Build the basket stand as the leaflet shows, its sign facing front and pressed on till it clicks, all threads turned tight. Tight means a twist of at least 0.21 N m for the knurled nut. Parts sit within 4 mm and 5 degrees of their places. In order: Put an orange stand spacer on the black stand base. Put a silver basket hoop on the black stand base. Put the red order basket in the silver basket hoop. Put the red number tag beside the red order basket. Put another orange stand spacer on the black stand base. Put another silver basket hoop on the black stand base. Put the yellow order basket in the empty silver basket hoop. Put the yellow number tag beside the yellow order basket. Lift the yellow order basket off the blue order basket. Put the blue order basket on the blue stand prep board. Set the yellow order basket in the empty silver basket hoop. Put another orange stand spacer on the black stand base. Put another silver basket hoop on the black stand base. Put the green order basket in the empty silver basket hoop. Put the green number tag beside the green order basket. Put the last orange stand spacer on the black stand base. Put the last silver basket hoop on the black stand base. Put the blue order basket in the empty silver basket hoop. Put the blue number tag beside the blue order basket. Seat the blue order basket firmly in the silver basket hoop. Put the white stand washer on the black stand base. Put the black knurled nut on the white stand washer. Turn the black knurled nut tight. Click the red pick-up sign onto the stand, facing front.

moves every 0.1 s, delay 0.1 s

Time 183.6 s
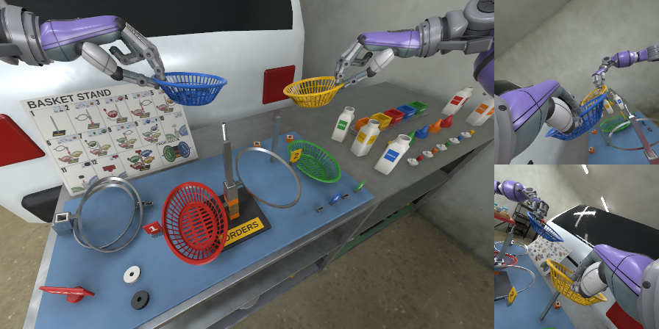C544 R552539360454588514422453541000t514541623i521553625m505553625r489543555e605532278 L453529335556579523436560452000t516457622i524445625m508446625r490457555e381529251 E489544

L477526516502504501500
L485532516503505501500
L492537516503505501500
L500542515503505500500
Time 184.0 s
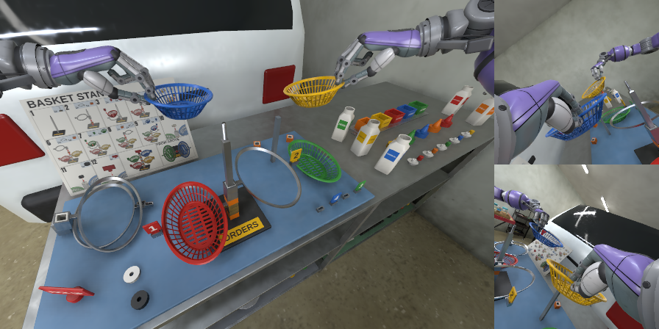C544 R552539360454588514422453541000t514541623i521553625m505553625r489543555e605532278 L444542342557579522432561459000t516457622i524445625m508446625r490457555e383536254 E489544

L507545513504506500500e514520515
L511548513504507501500t501481491m497517489e517520516
L513550513504507501500e521522518
L514551514504507500500e525522518
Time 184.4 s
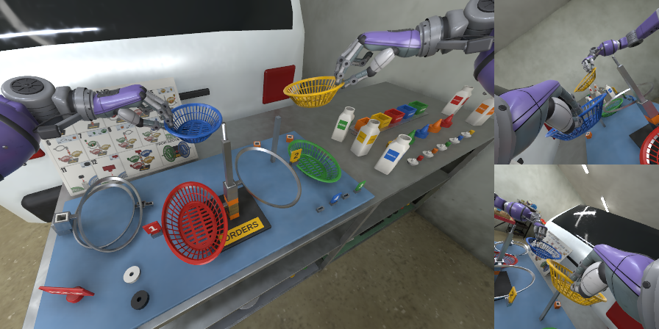C544 R552539360454588514422453541000t514541623i521553625m505553625r489543555e605532278 L447562348559578521428563469000t516457622i524445625m507446625r490457555e390545261 E489544

L514550514504507500500
L512548512504506501500
L510546510503505501500
Rt505525488m500486491 L506533506502503501500
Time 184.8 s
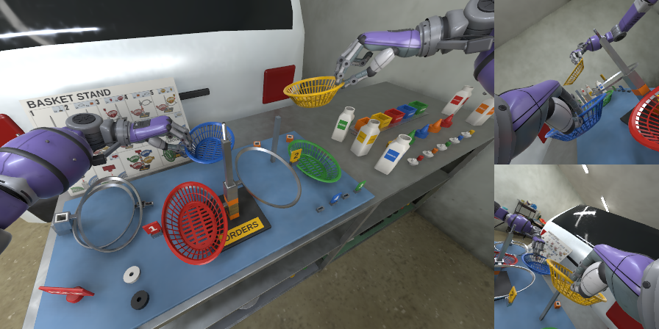C544 R552539360454588514422453541000t514541623i521553625m505553625r489543555e605532278 L453584353561577519426564480000t516458622i524445625m507446624r490457555e403555269 E489544

L503515502
hold
hold
hold
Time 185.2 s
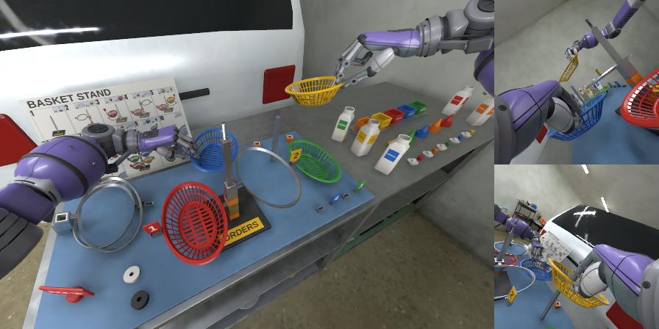C544 R552539360454588514422453541000t514541623i521554625m502552624r489543555e605532278 L454590354561577519425564483000t516458622i524445625m507446624r490457555e409558273 E489544

L500503501499500503500t501481492
L501506501498500508500
L502509501497500513500
L502511501496500516500
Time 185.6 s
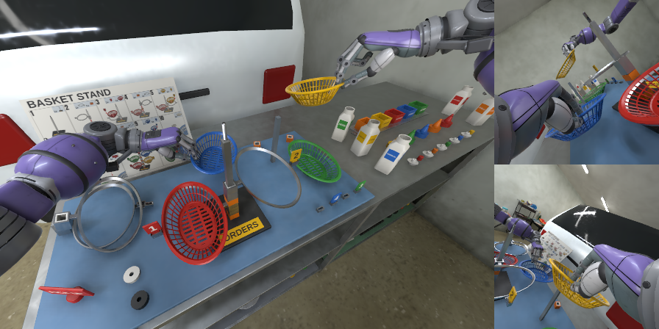C544 R552539360454588514422453541000t514541623i521554625m502552624r489543555e605532278 L454592354555582517420557481000t516458623i524445625m507447624r490457555e409557273 E489544

Rt504526488i499485493m503488493 L503512501495500517500
L504513501495500518500
L503514502495501518500
L503513502496501518500
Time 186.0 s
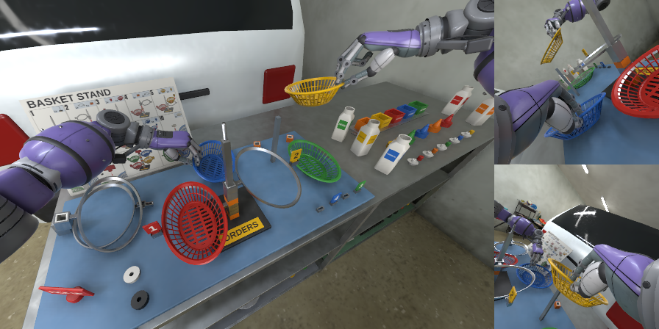C544 R552539360454588514422453541000t515540624i524553625m501552624r489543555e605532278 L454598355531594511408533479000t516458623i523445625m507447624r490457555e409552275 E489544

Rt502526487 L503513501496500517500
L504514501496500516500
L502513501497500512500t502477490i497512495
L502512500498500508500
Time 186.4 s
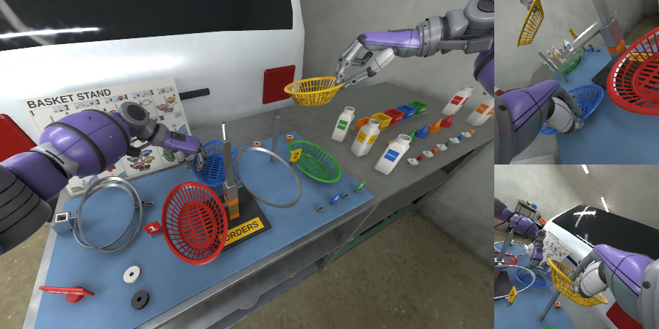C544 R552539360454588514422453541000t515540623i524553625m502552624r489543555e605532278 L455604355508600505403509478000t515462624i523448624m506448623r490457555e414548279 E489544

L500510500t502473488i498509496m498514491
L501508500
hold
Rt501526488i496485493m503487493
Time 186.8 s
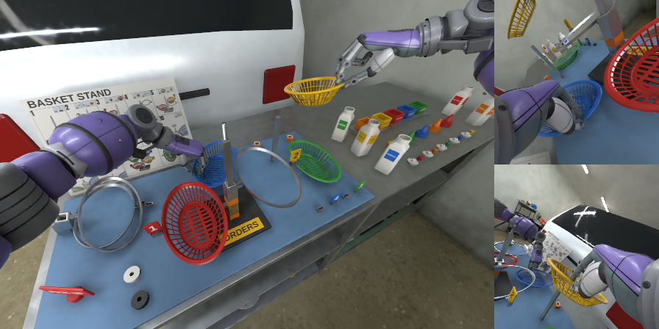C544 R552539360454588514422453541000t515540623i524553625m502551624r489543555e605532278 L455608355504600504403504478002t516465625i522448624m507448623r490457555e416549280 E489544

hold
L500502500
Rt500526488m498491495
Rm497493496 Lt500478491i499506497m498510494
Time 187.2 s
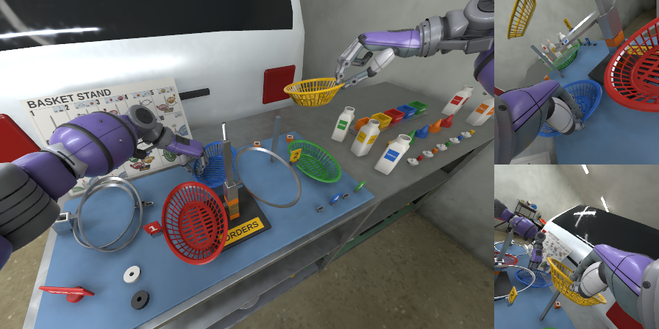C544 R552539360454588514422453541000t516540624i522553625m509552624r489543555e605532278 L455608355504600504403504477002t516465625i522448623m508448623r490457555e416549280 E489544

Lt500492498i500502499m499504498
Rm498490495 Lt500501500i500499500m500499500
Rt501525488m498488493 Lt500501500i500498500m500498500
Lt500501499i500498500m500497500
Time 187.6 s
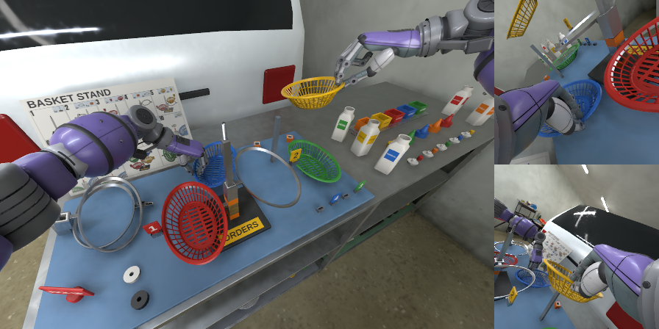C544 R552539360454588514422453541000t514541623i522553625m506554625r489543555e605532278 L455608355503600504403504478004t516467625i522448623m508448622r490457555e416549280 E489544

Rm499486492 Lt500502499i500497500m500497500
Lt500503500i500496501m500496501
Li500496500
Rm503485491 Li500497501m500497501r500501502
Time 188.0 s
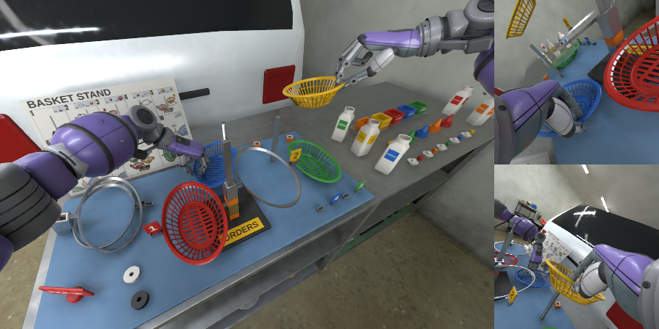C544 R552539360454588514422453541000t513541623i522553625m502553624r489543555e605532278 L455608355503600504403504478009t515469624i522445623m508445622r490457555e417549280 E489544

Lt500499500i501497501m499497502r500501505
Lm499497502r500501506
Rm500487493 Li501498501m499497502r500501505
Lt500499500i501498501r500501505
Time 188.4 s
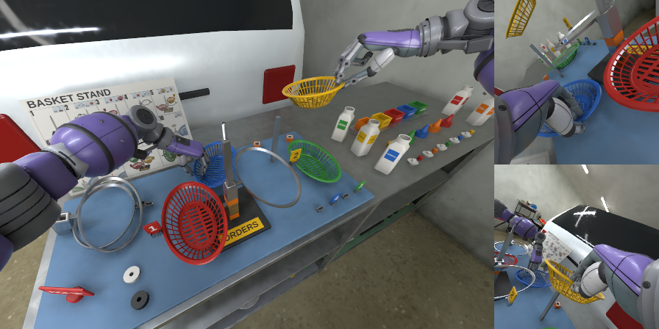C544 R552539360454588514422453541000t514541623i522553625m506553624r489543555e605532278 L455608355503600504403504478014t515469625i523441625m507440625r490458561e417549280 E489544

R499500499500499501500m498489494 L500499500r500501504
R492503497501497503500 L500492500i500499500r500501503
R483507494503494505500 L499485499m500499500r500501502
R473512489504489507500m499487493 L496478494499498499500
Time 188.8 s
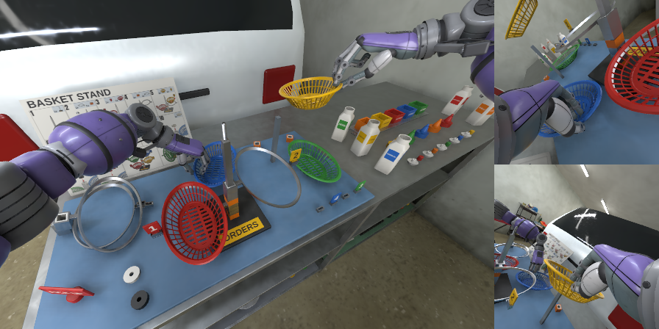C544 R549540359451586513422450538000t513541623i522553625m506554625r489543555e605533278 L455606355503600504403504478015t516469625i524439625m507439625r490460565e416548280 E489544

R467515485505487509500 L492474488497495498500
R468517479505487509500 L485476479495491497500
R472518473504487507500 L479480470494487495500e456491470
R478519466503488505500 L475484464493485493500e453492461
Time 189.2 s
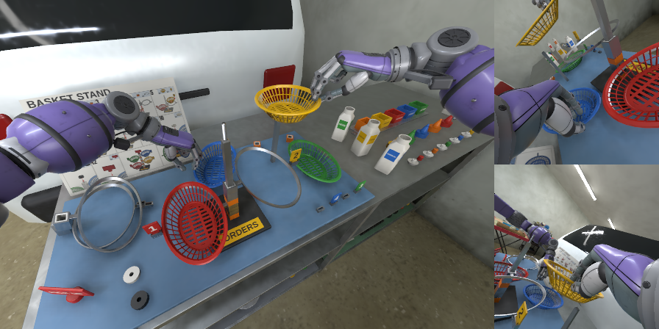C544 R536546351439579509423439520000t513541623i522553625m506554625r489543555e605539278 L450596348506600499405505468015t515468625i524439625m507438625r490460566e406545275 E489544

R482520461503489503500 L473485461493484493500
R487521457503490501500e514501479 L474486462492484493500
R490522455502491500500e515496477 L474486463492484493500
R493525461501492500500e512497480 L474487462492484493500
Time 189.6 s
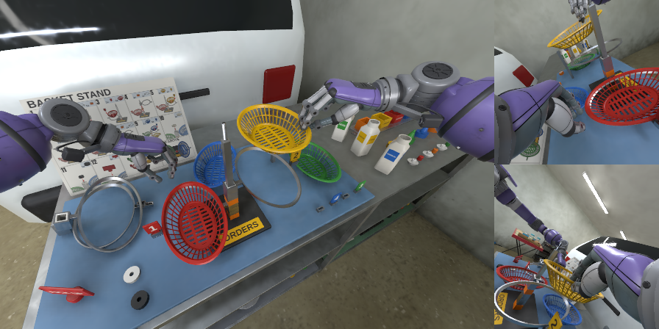C544 R528555333436577503424436504000t513541623i522553625m506554625r489543555e609542271 L439589331517598492417510445015t515468625i524439625m507438625r490460566e386541257 E489544

R494524470501494500500 L474486461493484493500
R497516483 L474487461493484494500
L475489461493485494500
R500500500500499500500 L475491458493485494500
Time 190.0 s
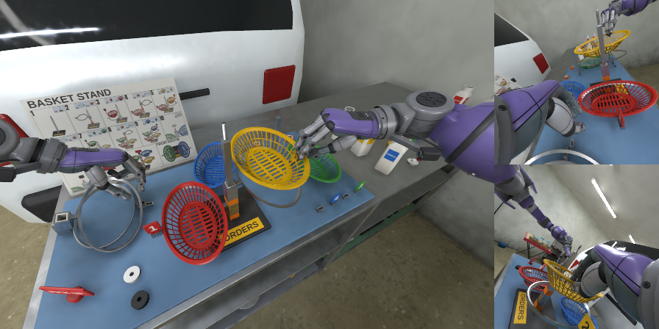C544 R526563322436577500423436498000t513541623i522553625m506554625r489543555e613541264 L428583314529595488435510425015t515468625i524439625m507438625r490460566e375537236 E489544

L475493457493485495500
L475495455494485495500
L477496454495486495500
L478498453495486496500
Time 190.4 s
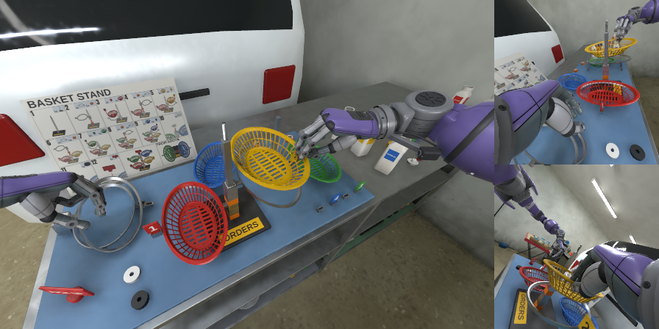C544 R526563322436576499424436498000t513541623i522553625m506554625r489543555e613541264 L417580294539591487455507411015t515468625i524439625m507438625r490460566e371532212 E489544

L478500451495486496500e511484442
L478501451495487496500e516485444
R500500500t503525488i498486493m499486492 L478501451495487497500e520486447
L483501461496490498500
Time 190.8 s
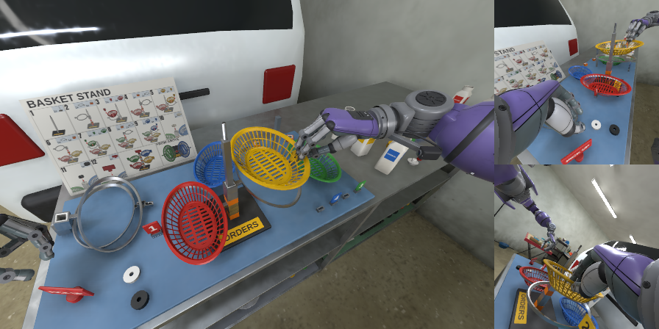C544 R526563322436576499424436498000t513541623i522553625m506554625r489543555e613541264 L409579276546588490473503404015t515468625i524439625m507438625r490460566e375525185 E489544

L488502472497492498500
L494502486
L498500496
hold
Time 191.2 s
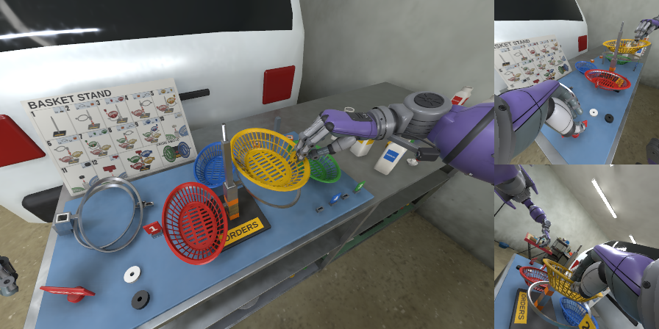C544 R526564322436577499423436498000t514541623i521553625m509553625r489543555e613541264 L403581263549587493485500401015t515468625i524439625m507438625r490460566e382522172 E489544

hold
R500504500499500497500
R499509501497500493500
R498515502495500489500
